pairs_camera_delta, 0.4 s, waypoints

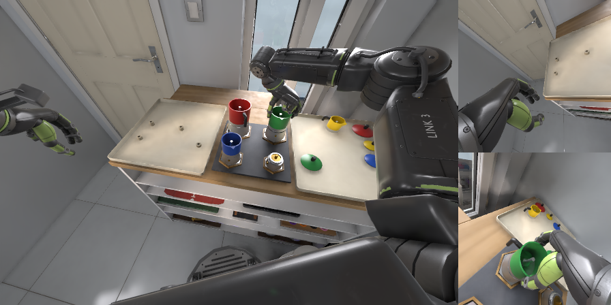R 205 -151 604, 0 63 77, 100 -4 3, 73, tips 15 2 124, 24 90 125, 6 90 125, -10 43 56, -22 42 51. L -413 -20 400, 1 63 78, 36 72 -59, 31, tips 16 -24 124, 23 -69 125, 6 -70 125, -10 -40 66, -21 -39 59. Base. Camera 501, 0 -64 -77

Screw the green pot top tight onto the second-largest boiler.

R: position x=-1 y=-1 z=-1 rotation rx=-0.7 ry=-0.2 rz=-0.3 grip=+13 thumb thumb_x=+0 thumb_y=-8 thumb_z=+0 index index_x=+0 index_y=+8 index_z=+0 middle middle_x=+0 middle_y=+9 middle_z=+0 ring ring_x=+0 ring_y=-1 ring_z=+2 little little_x=+0 little_y=-1 little_z=+1 | L: position x=+0 y=+0 z=+1 grip=-1 thumb thumb_x=+0 thumb_y=+0 thumb_z=+0 index index_x=+0 index_y=+0 index_z=+0 middle middle_x=+0 middle_y=+0 middle_z=+0 ring ring_x=+0 ring_y=+0 ring_z=+0 little little_x=+0 little_y=+0 little_z=+0 | base forward=+0 left=+0 turn_left=+0.0
